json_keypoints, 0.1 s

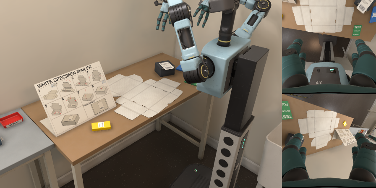R 341 -287 465, 7 64 -77, -15 77 63, 112, tips 19 -66 131, 19 66 131, -19 66 131, -19 -66 131. L 411 -24 484, 0 0 -100, 0 -100 0, 112, tips 19 66 131, 19 -66 131, -19 -66 131, -19 66 131. Base. Camera -428 1284 991, 52 -67 -53, -78 -62 1
{"right": {"points": [332.7, -363.1, 556.6, 350.5, -337.0, 423.4, 331.3, -236.0, 505.8], "thumb": [18.6, -65.9, 131.1], "index": [18.6, 65.8, 131.2], "middle": [-18.6, 65.8, 131.2], "ring": [-18.6, -65.8, 131.2]}, "left": {"points": [410.6, -24.3, 604.5, 410.6, -90.0, 484.4, 410.6, 41.7, 484.6], "thumb": [18.6, 66.1, 131.0], "index": [18.6, -66.1, 131.0], "middle": [-18.6, -66.1, 131.0], "ring": [-18.6, 66.1, 131.0]}, "base": [0.0, 0.0, 0.000]}

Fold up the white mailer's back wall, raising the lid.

{"right": {"points": [368.8, -374.0, 531.5, 400.5, -272.1, 445.8, 377.0, -243.6, 572.2], "thumb": [18.6, -65.8, 131.2], "index": [18.6, 65.7, 131.2], "middle": [-18.6, 65.7, 131.2], "ring": [-18.6, -65.7, 131.2]}, "left": {"points": [410.9, -24.5, 604.4, 410.9, -90.1, 484.2, 410.8, 41.6, 484.5]}, "base": [0.1, 0.2, 0.000]}
